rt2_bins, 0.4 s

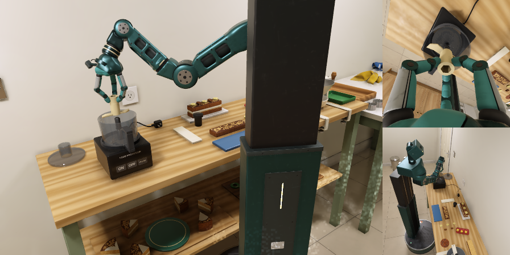R 105 549 280, -1 1 -100, 55 -84 -2, 24, tips 0 -21 150, 17 10 150, -17 10 150. Base. Camera -960 299 619, 91 -2 -41, -5 -100 -5

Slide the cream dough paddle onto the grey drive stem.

0 128 128 114 127 129 134 240 128 128 128 128 129 127 128 129 128 128 128 128
